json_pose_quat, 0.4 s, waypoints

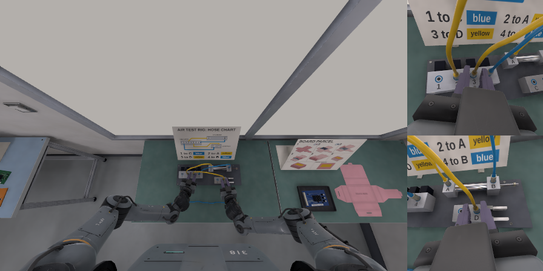R 261 -140 77, 78 11 -61, 14 -99 -1, 24. L 298 75 85, 76 -22 -62, -28 -96 0, 24. Base. Head 0 69. Camera 216 0 1046, 36 0 -93, 0 -100 0
{"right": {"position": [0.261, -0.140, 0.077], "rotation": [0.034, -0.896, -0.062, -0.439], "gripper": 0.024}, "left": {"position": [0.298, 0.075, 0.085], "rotation": [0.062, 0.891, -0.124, 0.432], "gripper": 0.024}, "base": [0.000, 0.000, 0.000], "head": [0.000, 1.200]}

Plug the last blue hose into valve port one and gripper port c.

{"right": {"position": [0.218, -0.147, 0.090], "rotation": [-0.022, -0.921, -0.211, -0.327]}, "left": {"position": [0.243, 0.093, 0.102], "rotation": [0.005, 0.915, -0.249, 0.317]}, "head": [0.002, 1.200]}
